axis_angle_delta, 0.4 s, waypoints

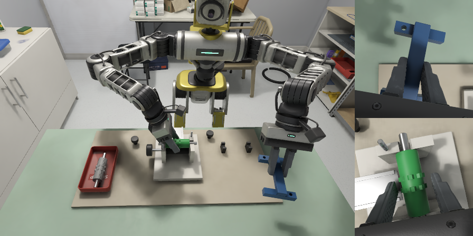R 492 -128 935, 8 45 -89, 99 7 12, 50. L 644 146 1030, 49 -7 -87, -13 -99 0, 21. Camera 931 -114 1498, -71 -2 -71, -4 100 2

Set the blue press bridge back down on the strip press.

right position: -0.6 -3.0 4.7; rotation: -0.28 -0.36 0.89 5.4; gripper: 5.1
left position: -2.3 -4.0 -0.4; rotation: 0.14 0.24 -0.96 12.2; gripper: 0.0
